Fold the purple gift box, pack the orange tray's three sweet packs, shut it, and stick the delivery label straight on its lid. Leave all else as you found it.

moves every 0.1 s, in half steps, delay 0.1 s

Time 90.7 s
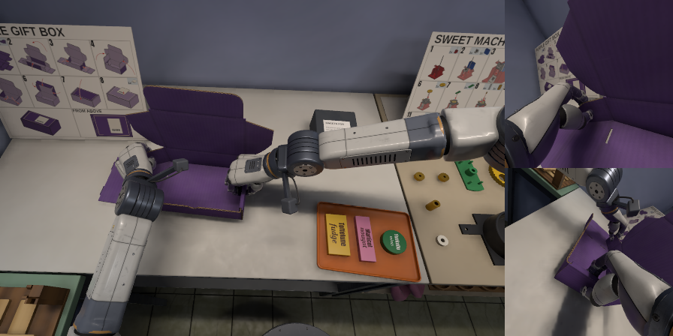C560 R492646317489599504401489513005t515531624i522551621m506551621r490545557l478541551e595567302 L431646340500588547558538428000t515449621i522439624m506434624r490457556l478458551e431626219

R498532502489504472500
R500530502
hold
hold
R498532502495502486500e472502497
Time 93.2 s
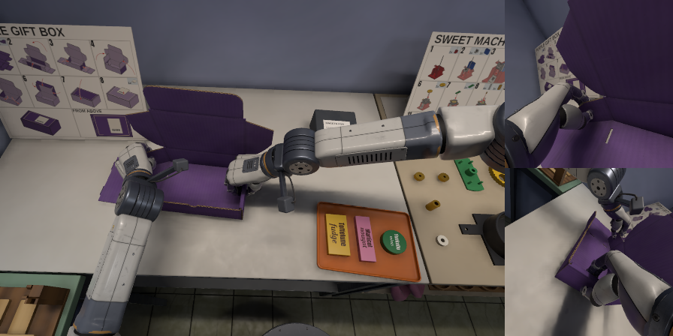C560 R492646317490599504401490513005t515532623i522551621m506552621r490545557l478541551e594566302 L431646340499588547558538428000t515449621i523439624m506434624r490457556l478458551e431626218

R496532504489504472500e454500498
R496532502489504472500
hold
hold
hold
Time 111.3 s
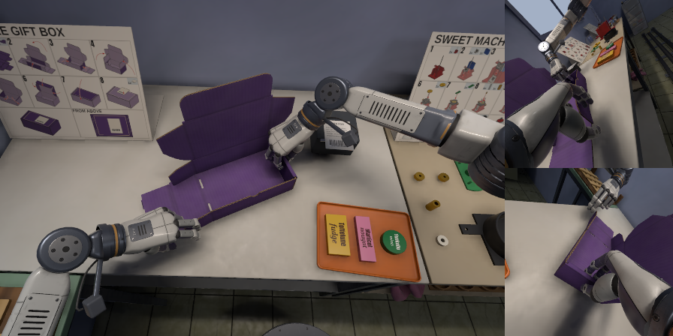C560 R520644337499600500408500460003t515537624i524555625m501554624r490542556l478542551e603582301 L457645288532594514414535463047t515484625i524423625m506422625r490460566l478461560e413613197

L479502571
L499502576m500500501
L519502575
L535502566
L548502552m499499500
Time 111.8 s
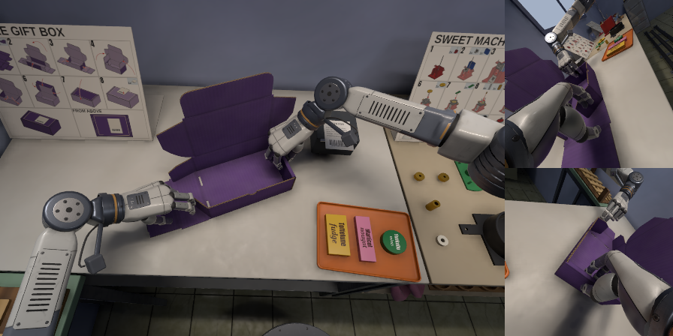C560 R519644337499600500408500460003t516537624i524555625m501554624r490542556l478542551e603582301 L456645305532594514414534463046t515484625i524423625m507423626r490460566l478461560e420614214

L555502534
L557502522
L558502506i500498500
L556502494e500506496
L549504486
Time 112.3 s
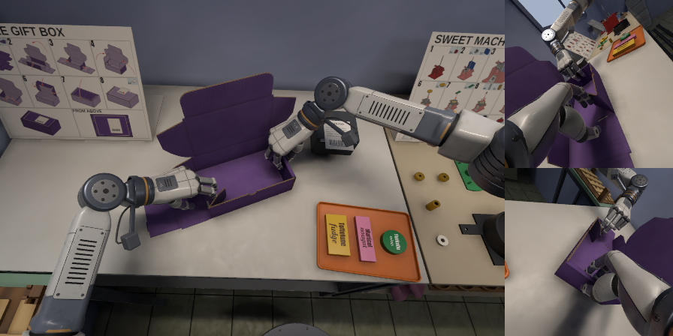C560 R519644337499600500408500460003t516537624i524555625m501554624r490542556l478542551e603582301 L470645310531594514414534463046t515484625i524424625m506422626r490460566l478461560e423617218

L533502485
L516504491
L504500498i500498501
L483482513
L463458522
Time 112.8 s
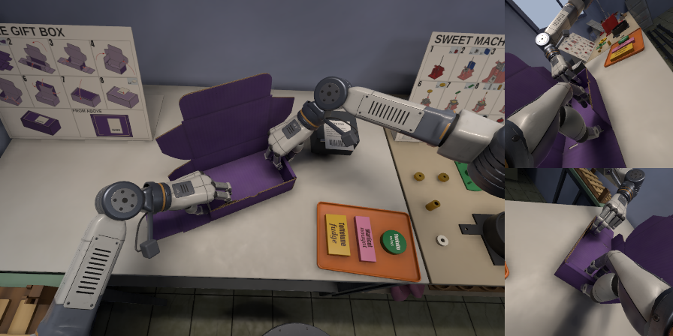C560 R519644337499600500409500460003t515537624i524555625m501554624r490542556l478542551e603582301 L476645307531594514414534463047t515484625i523423625m506422626r490460566l478461560e423617216

L449434524i501499500
L445428518
L441442528502500502500i500501500
L436464541506498504500
L428490557510496504500
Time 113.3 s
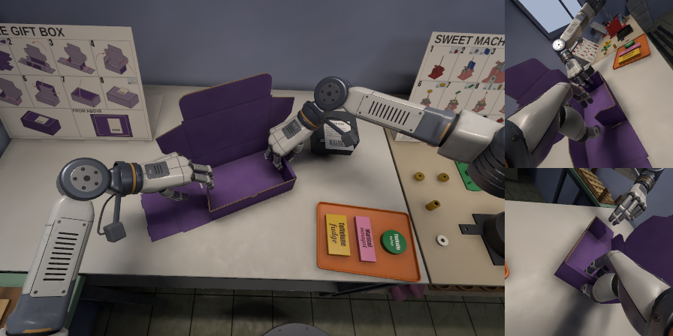C560 R519644337499600500409499460003t515537624i524555625m501554624r490542556l478542551e602582301 L463629313531594515414534463048t515484625i524421626m506422626r490460566l478461560e421609223

L419508561510496504500
L415518563510496504500
L417520563512494504500
L434518553512494506500
L450518540510496506500
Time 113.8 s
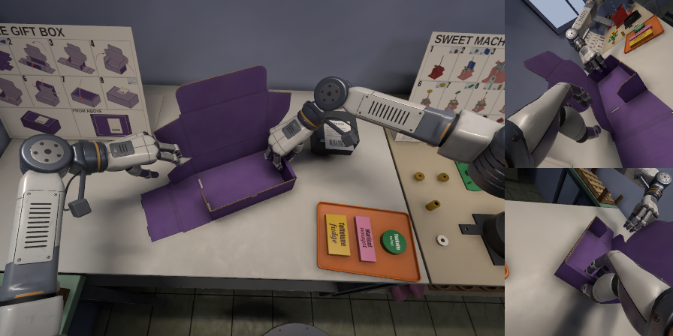C560 R519644337499600500409500460003t515537624i524555625m501554624r490542556l478542551e602582301 L444631326527593524414535463047t515484625i523422626m506422626r490460566l478461560e425605231

L471534523e509490514
L490556512502498502500m500501500
L498570504
L504566496
L511544474
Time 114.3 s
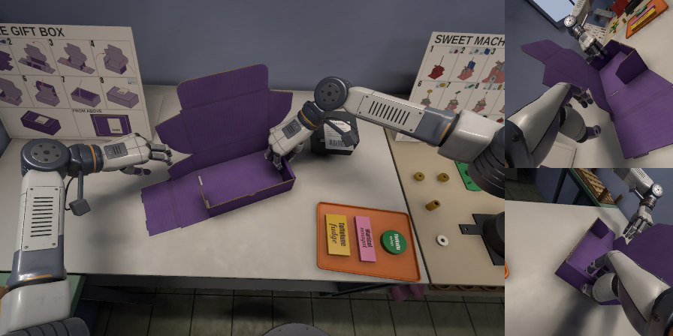C560 R519644337499600500408499460003t516537624i524555625m501554624r490542556l478542551e603582301 L438642331524592529414534463047t515484625i523422626m506423625r490460566l478461560e428606235

L522520453i500500499
L534506443502498502500
L548502452506498502500i501500499
L559504468510496502500e479524437
L567504483512496504500
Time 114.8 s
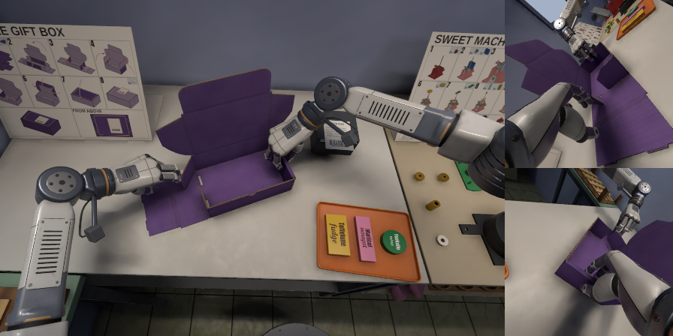C560 R519644337499600500408500460003t516537624i524555625m501554624r490542556l478542551e603582301 L446645320522592532414534463046t515484625i523423625m506423625r490460566l478461560e421614217

L564506499514496505500
L560506510514496505500m500499500
L551504522514494505500
L545504530514494507500i500500501m500498500
L538504542512496506500
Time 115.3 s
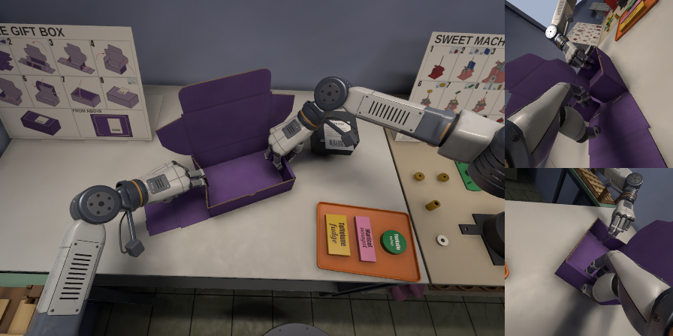C560 R519644337499600500408499460003t516537624i524555625m501554624r490542556l478542551e603582301 L459645320517589543414534463046t515484625i524423625m506423625r490460566l478461560e422618214

L530504547510496504500
L518504547
L508504538
L503502526
L500498510
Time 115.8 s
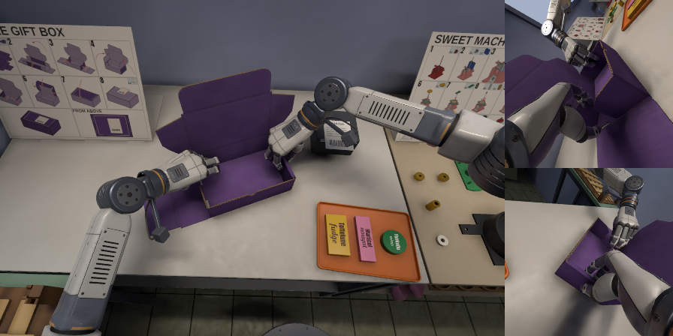C560 R519644337499600500408499460003t516537624i524555625m501554624r490542556l478542551e603582301 L466646330513586549414534463047t515484625i524422626m506422625r490460566l478461560e427619221

L495482484m501499500
L488458463
L478436455494502498500
L472428461490504496500e463460480
L479452479492504496500m499501500
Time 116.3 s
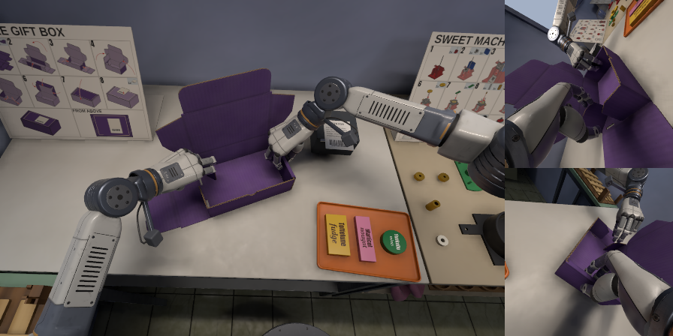C560 R519644337499600500408499460003t516537624i524555625m501554624r490542556l478542551e603582301 L463635323514587548414534463047t515484625i524423626m507421625r490460566l478461560e421614216

L490482496
L500502504
hold
hold
hold
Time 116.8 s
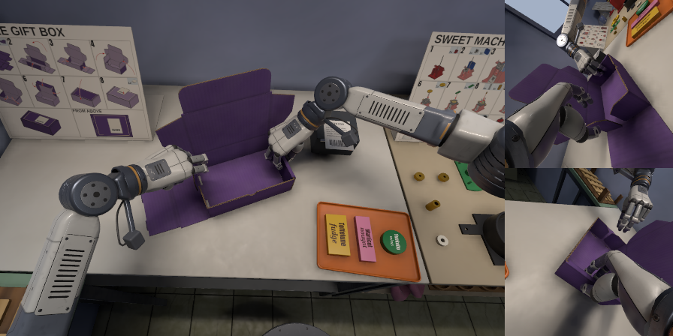C560 R519644337499600500408499460003t516537624i524555625m501554624r490542556l478542551e603582301 L462631321515588546414534463047t515484625i524423626m506422625r490460566l478461560e419613215

L471488487492504490500
L441472470489510480500
L422460459487512473500
L426462457485512473500
L426462459485512473500
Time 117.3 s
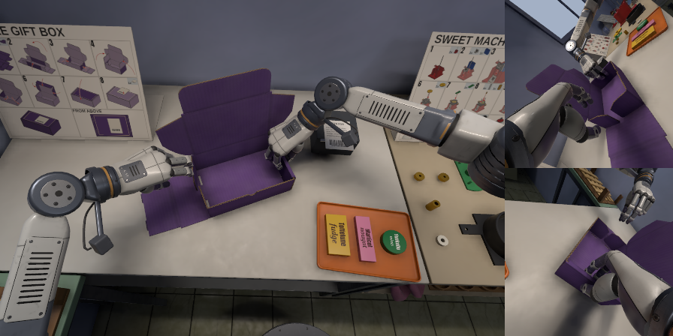C560 R519644337499600500408499460003t516537624i524555625m501554624r490542556l478542551e603582301 L453626315527588540416542465047t515484625i524423626m506422625r490460566l478461560e417611213

L428464461485512473500
L439472469485512475500
L453480478485512477500
L476490491491510484500
hold
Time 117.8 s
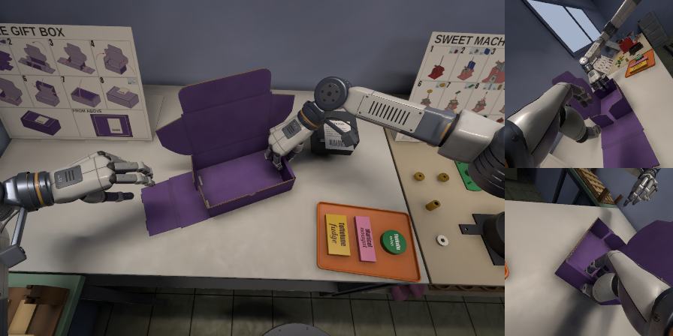C560 R519644337499600500408499460003t516537624i524555625m501554624r490542556l478542551e603582301 L438617305550583526423556468047t515484625i524423626m506422625r490460566l478461560e415607213

L500504504
L500504504498500500500
hold
R506528500498500502500 L480498501500500496500
R512528502496500508500 L446488496502502490500e494480508
R518528507493500514500 L416480489505502486500
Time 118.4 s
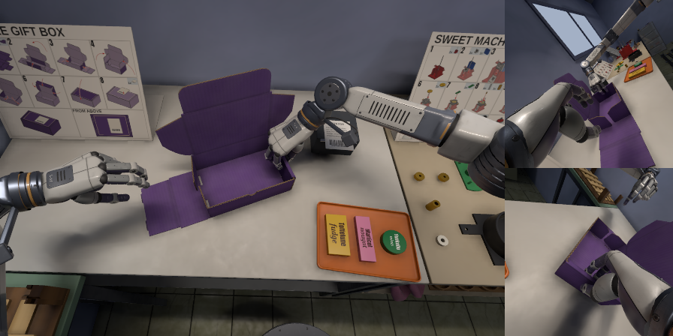C560 R519644337498600500408499460003t516537624i524555625m501554624r490542556l478542551e603582301 L436616304554581523425558469047t515484625i524423626m506422625r490460566l478461560e416607215

R522530507491500516500e524528491 L405482486507504484500
R524532509491500518500e522528491 L430506493507504482500
R524534509491500518500 L472546503505504482500
R522534507491500516500 L504568510505504484500
R518534507493500514500 L517564513507504484500
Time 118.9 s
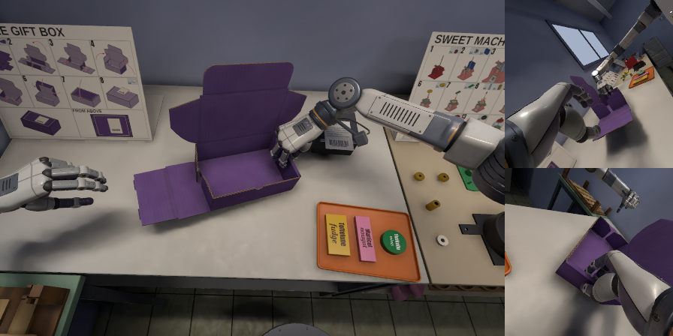C560 R523644338481598494411480460003t516537624i524555625m501554624r490542556l478542551e609589299 L420618301567570526435571475047t515484625i524423626m506422625r490460566l478461560e418603223

R512532502496500508500 L535550517505502486500
L563544527502502490500
R502530500 L581522533502502494500
L581486533502500496500
L569456529e499516482
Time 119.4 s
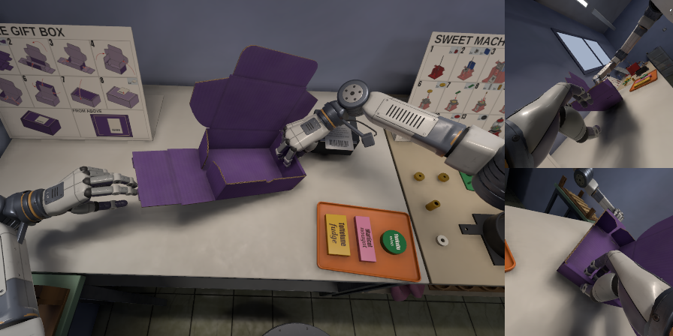C560 R524645339475596492412473460003t516536624i524555625m501554624r490542556l478542551e610591298 L432627306573563527441578479047t515484625i524423626m506422625r490460566l478461560e423611224

L563450527498500502500
R496528498500502494500 L551468524496500506500
R492526496501502488500 L533494517498500506500
R488524494503500482500 L521520513498500506500
R482522493505500478500 L516534511498500504500
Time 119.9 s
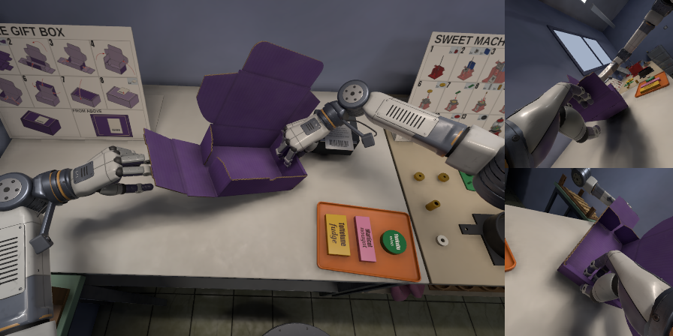C560 R525645339476597492411475461004t516535625i524554625m501553623r490542556l478542551e610590298 L446618311571565526439576478047t515484625i524423626m506423625r490460566l478461560e423613222

R480522491507500476500 L518544511
R480522491507500476500 L521556513
R480524491507500476500t504537481m504488494r500501500 L527568515m501498501
R480526491505500478500 L529574517500500498500
R484526493505500482500 L529570515
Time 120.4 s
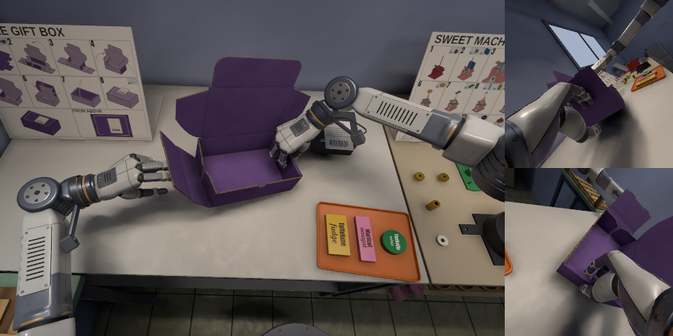C560 R521644338493600498409492460003t516535625i524554624m503553623r490542556l478542551e605584300 L452630313570566526438575477046t515484625i524423626m506423625r490460566l478461560e427617223

L525562513498500502500m500498500
L518550511e510506504
L510546506498500506500
R504526498 L502538504498498506500
L500522504498500506500
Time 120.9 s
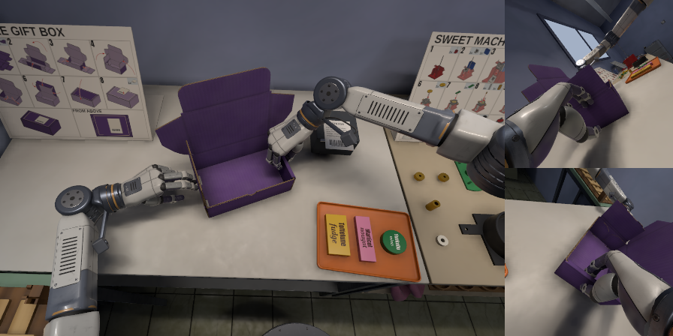C560 R519644337499600501408500460003t517537624i525555625m509554624r490543556l478542551e602582301 L457645315569568525437574477047t515484625i524423626m507421626r490460566l478461560e432621225

L488506499498500506500
L470492493498500508500
L451486484495500514500
L437482479491500522500m499500500
L425484475489500528500
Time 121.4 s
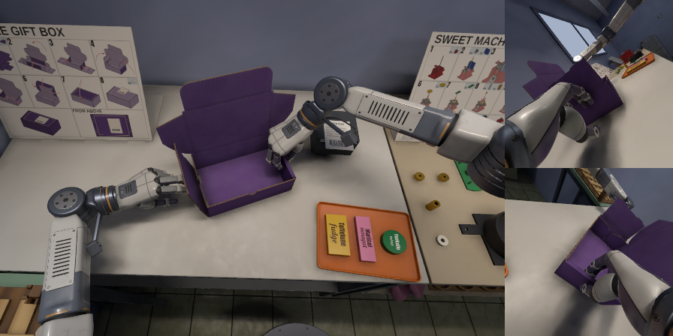C560 R519644337499600501408500460003t517536624i525555625m509554624r490543556l478542551e602582301 L450644313563574524431568475047t515484625i524423626m507422626r490460566l478461560e427617223

L417484473489500530500
L417488473489500528500
L423494475489500524500m501501500
L437498479491500520500
L453496486493500518500e482470495
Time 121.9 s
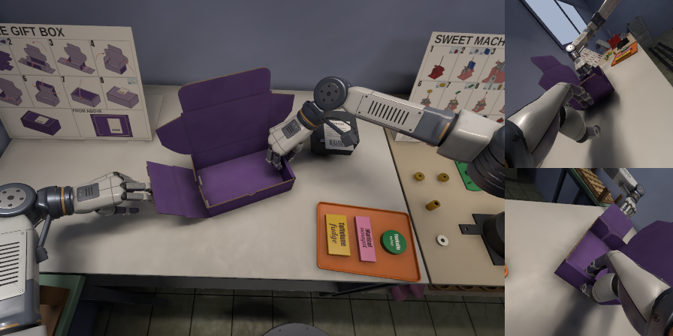C560 R519644337499600501408500460003t517537624i525555625m509554624r490543556l478542551e602582301 L429642305545588517418548469047t515484625i524423626m506422626r490460566l478461560e420608221

L470496493496500512500
L484496499498500506500
hold
L500502504
hold
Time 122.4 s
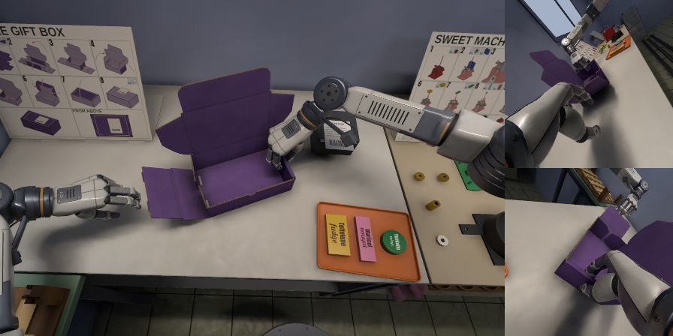C560 R519644337499600501408500460003t517537624i525555625m509554624r490543556l478542551e602582301 L424641303538591514414541468047t515484625i524423626m507422626r490460566l478461560e418605220

hold
hold
hold
L502502502
hold
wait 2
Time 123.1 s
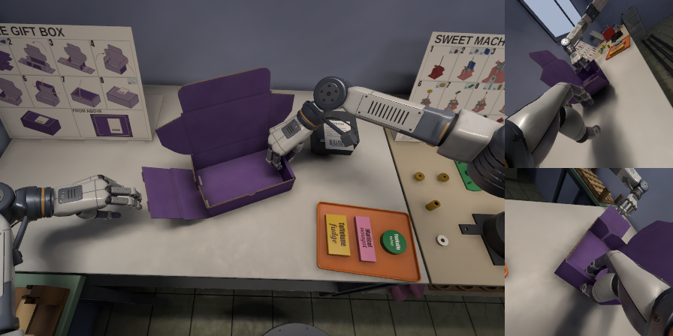C560 R519644337499600501408500460003t517537624i525555625m509554624r490543556l478542551e602582301 L424641303538591514414541468047t515484625i524423626m507422626r490460566l478461560e418606220

L533498519502500494500
L565494533505500486500
L577492535507502480500
L569490529507500476500
L565486527509500474500
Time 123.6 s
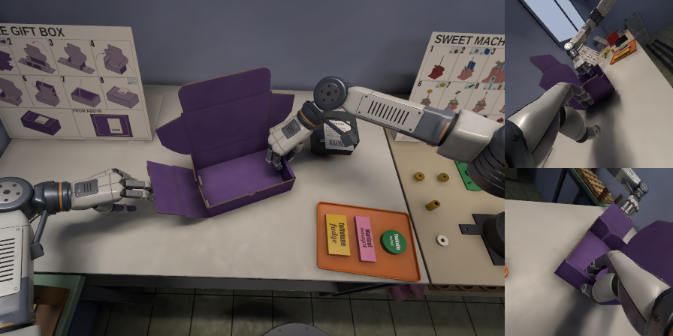C560 R519644337499600501408500460003t517537624i525555625m509554624r490543556l478542551e602582301 L436639308547586518419550471047t515484625i524423626m507423626r490460566l478461560e422610222

L565484527509500472500m499499500e520526507
L567480529509500472500e522526509
L569480529509500472500e524528509
L571482529509500478500e526526511
L565486527505500486500
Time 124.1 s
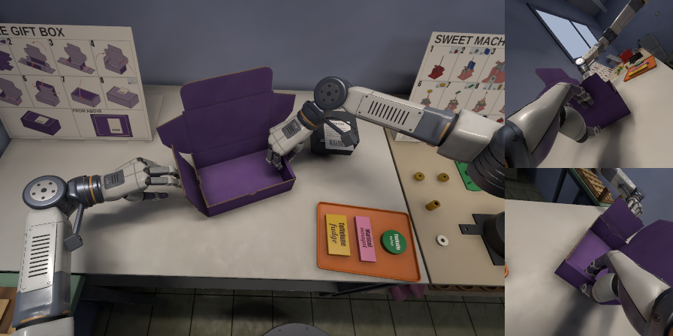C560 R519644337499600501408500460003t517537624i525555625m509554624r490543556l478542551e602582301 L454633314566571524433570476047t515484625i524423626m506423625r490460566l478461560e427617224

L541494518
hold
L502504504i500497500m501500500
hold
L502504504500500500500i500496500
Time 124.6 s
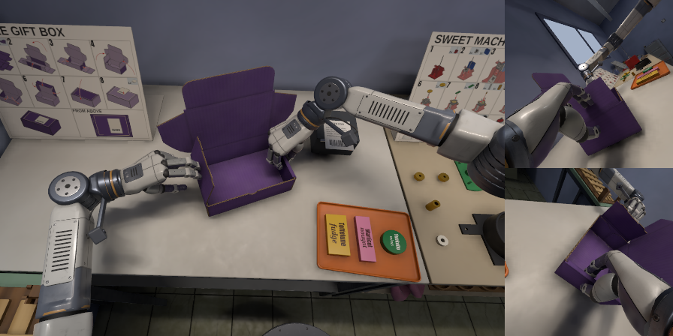C560 R519644337499600501408500460003t517536624i525555625m509554624r490543556l478542551e602582301 L461631317569568525436573476046t515484625i524425625m506422625r490460566l478461560e429619225

L514508509
L535516515i500495500
L547524518498502508500
L543528516493502520500i500495500
L526524511491500522500i500499500
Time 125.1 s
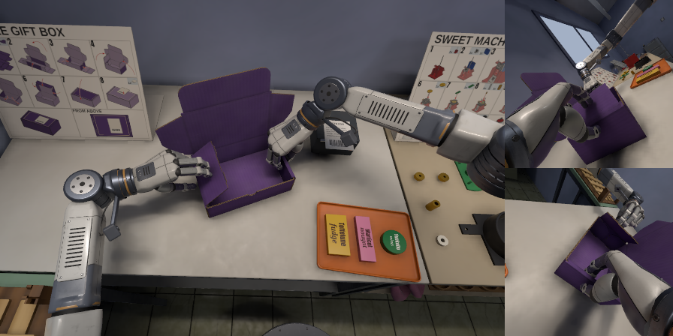C560 R519644337499600501408500460003t517537624i525555625m509554624r490543556l478542551e602582301 L467634319567570524434571477047t515484625i524420625m507424625r490460566l478461560e431620226

Li500502500m500497501
L506510506498500504500
Li500502500
hold
L504508504498500504500t500499500i500506500m500505500
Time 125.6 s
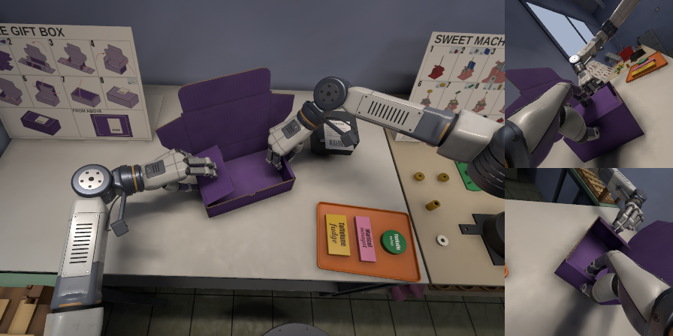C560 R519644337499600501408500460003t517537624i525555625m509554624r490543556l478542551e602582301 L469636320561576522428565474049t515486625i524422625m507422625r490460566l478461560e431619227

L506514508493500516500i500512500m500512500
L508520510489500530500i500512500
L506524510484500539500t500499500i500511500m500513500
L506526508482500545500t500492499i500501499m499502498l501500499e485462517
L504524506482500545500t500490499r500500499l501499498e487460519
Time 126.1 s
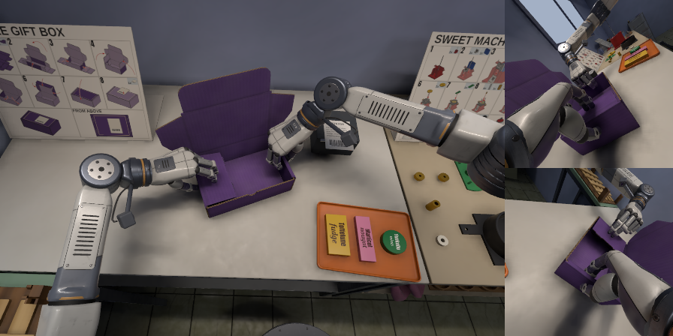C560 R519644337499600501408500460003t517537624i525555625m509554624r490543556l478542551e602582301 L470639320543589516416546470038t515486625i524435626m507433626r490460566l478461560e429615229

L502522504484500547500t500488499i499501500m499501499r500500498
L502522504484500545500t500492499i499504500m500503500l500499498
L502522504484500541500m500504500r500500498
L498518504489500526500t500497500i500504499
L496516502496500512500
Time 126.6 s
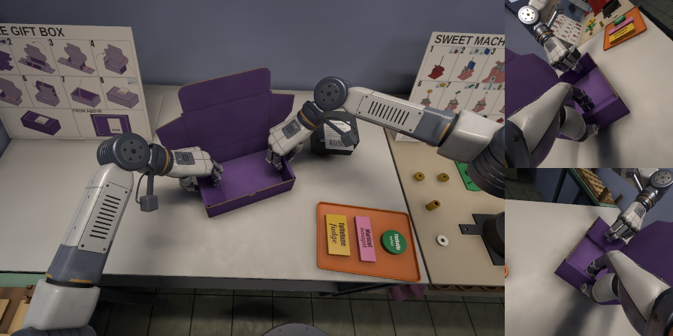C560 R519644337499600501408500460003t517537624i525555625m509554624r490543556l478542551e602582301 L469644320506600502406506466027t515477624i523436625m506435624r490460563l479460557e428605235

L494516502496500512500
L496516502493500518500
L500518504491500524500t500496499i500504500m500503500
L500520504491500526500
L500516502493500518500m500503500
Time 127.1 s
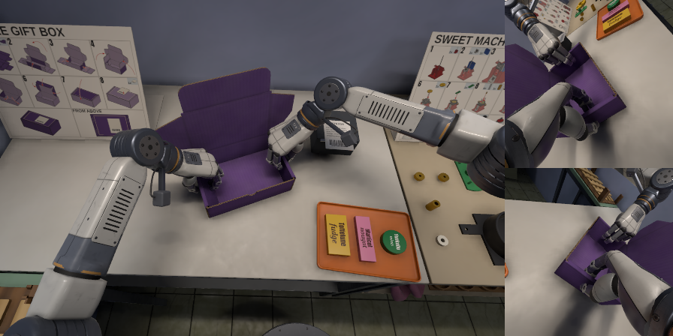C560 R519644337499600501408500460003t517537624i525555625m509554624r490543556l478542551e602582301 L468647320490599497406490466022t516473623i524437625m506437624r490460563l479460557e430603239

L498510502496500508500t500496500i499504499m500503500
Lt500495499i499505499l500500499
Lt500493499m500503499r500499499
Lt501492499i499505499m500504499
L494508500500500496500t501491498i499506498
L490506500502500490500t501490497m500505498r500500499l501500499
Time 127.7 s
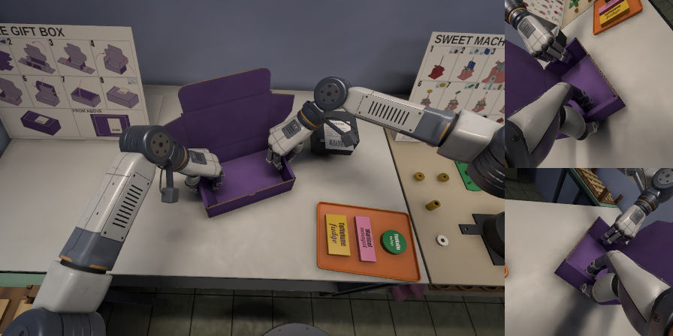C560 R519644337499600501408500460003t517537624i525555625m509554624r490543556l478542551e602582301 L468647320487599496407487466021t515473624i523438625m506437625r490459562l478460556e431602240

L488502499505500484500t501490497i499507498m500506498
L490500500505500484500t501490497i499508498m500507497r500500499
L492496500505500482500t501488497i499511497m500509497r500500499l500500499
L490492500507500480500t501487497
L488490499509500476500t501486497i499512497m499509497r500500499
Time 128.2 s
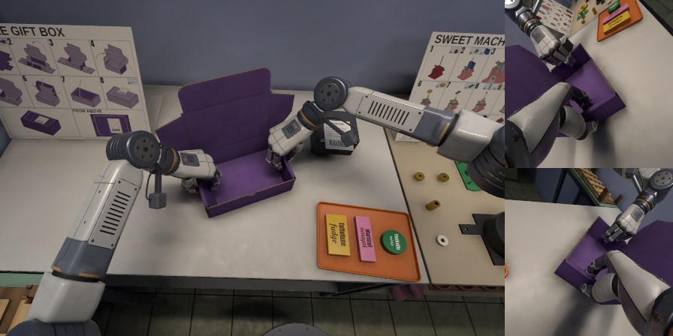C560 R519644337499600501409499460003t517537624i525555625m509554624r490543556l478542551e602582301 L467646320502600501406502466017t516470623i524438625m507438625r490459561l479460555e428605236

L488490499509500472500t501485496i498513496m499510496
L488492501507500476500t501485495m499511495r500499499l500499499
L492496502t501484495i497514495m499512495
hold
Lt501483494i498515494m499513494r500500499
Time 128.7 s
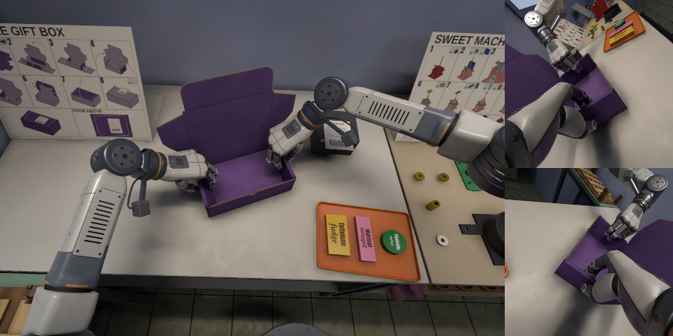C560 R519644337499600501409499460003t517537624i525555625m509554624r490543556l478542551e602582301 L467644319515599505407516467016t515469623i523438626m506438625r490458560l478459554e428608233

Lt502482494i498516494m500513494l500500499
Lt502481493
Lt502480492m500514493r499500499
L494502504500498500500t502479492i497517493
L498512504495498516500e498482510
L502524504489500534500t502477491i497518493m499515492r500499499l500500499
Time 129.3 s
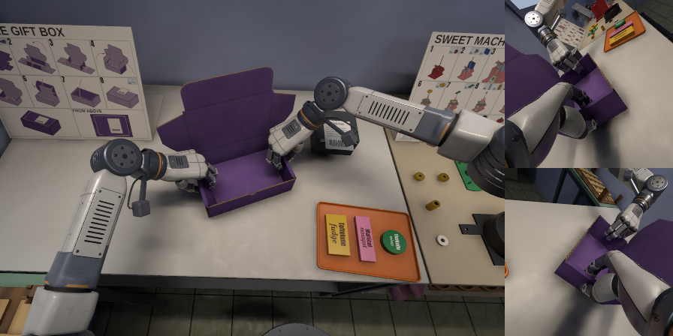C560 R519644337499600500409499460003t517537624i525555625m509554624r490543556l478542551e602582301 L467645319514599505407515466015t516468623i524439626m506439625r490458558l478459553e428607233

L506530506484500545500t503475490
L506540506482500545500t503473489r500499499
L500542504487500531500t503469487m499513495r500500499l501499499
L492538502493500514500
L486532499500500492500t503463485m499511497r500500499
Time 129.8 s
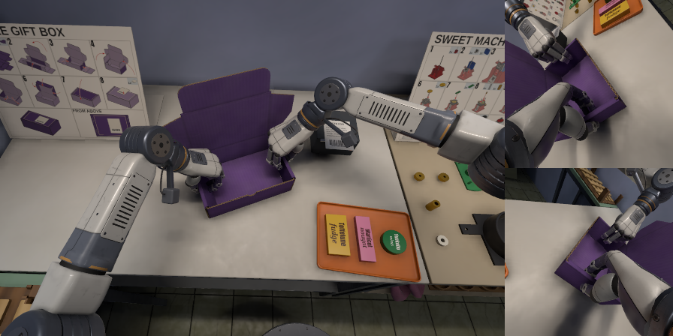C560 R519644337499600501408499460003t517537624i525555625m509555624r490543556l478542551e602582301 L469647320485599496407485466017t516475624i524444623m506443621r490457557l478459552e431601240

L482526499505500478500
L482522499507500470500
L484518499509500470500
L486516499509500470500
L490518502507500476500
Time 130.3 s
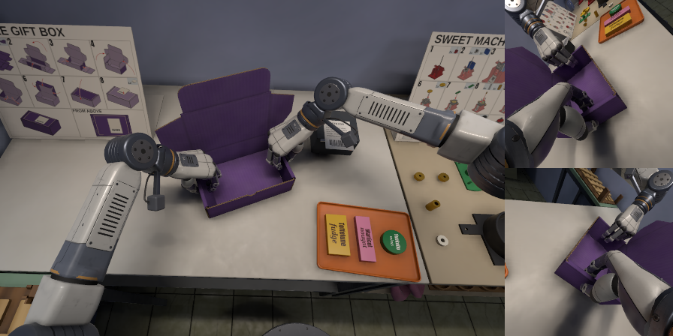C560 R519644337499600501408500460003t517537624i525555625m509555624r490543556l478542551e602582301 L468646320506600503406507466015t516471623i525441625m506441624r490457557l479458551e428607234

L496526504498500500500t503469488i496517493m499515493
L502534504489500528500
L506538506482500545500
L504542506482500543500
L496538504489500518500t504467486m501513494r500499499
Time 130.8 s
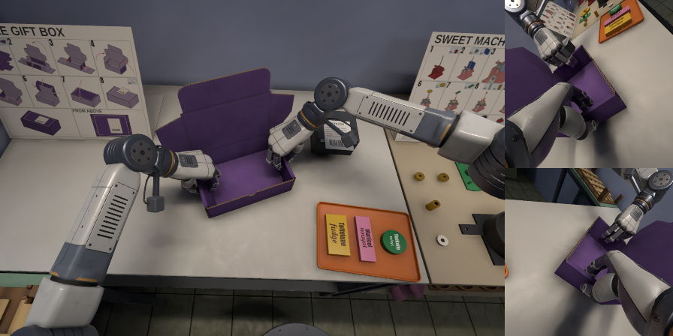C560 R519644337499600501408500460003t517537624i525555625m509555624r490543556l478542551e602582301 L468647320493600499406493466016t515473624i524443624m505442623r490457557l479458551e430603239

L488530499500500490500
L484524497507500472500e483522471
L484520497509500468500
L486520499507500470500
L490520500507500476500
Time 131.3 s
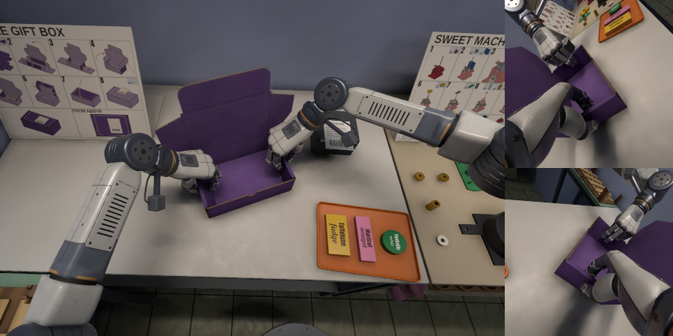C560 R519644337499600501408500460003t517537624i525555625m509555624r490543556l478542551e602582301 L467646320506600503406507466015t516470623i524441625m507441624r490457556l479458551e428606234

L498524502496502504500
L504530504487500529500t503470488m498514493
L504530504487500529500
L500530502493500516500
L496530502
